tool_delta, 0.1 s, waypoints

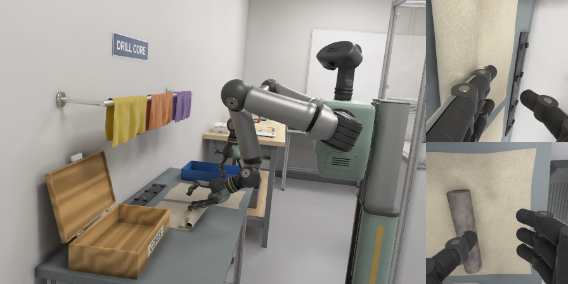R 114 438 1651, 0 100 0, 98 0 -21, 44, tips 0 -32 145, 23 30 147, 0 30 147, -23 30 146. L -36 470 1355, -84 52 19, -51 -86 10, 34, tips 0 36 142, 23 -9 156, 0 -16 157, -23 -9 155. Base. Camera 534, 1 17 98, 100 -7 0

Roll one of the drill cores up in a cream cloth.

R500500500500500500501t500500500i500500500m500500500r500500500 L500497502499501501501t500500500i500499499m500500500r500501500 B499501500
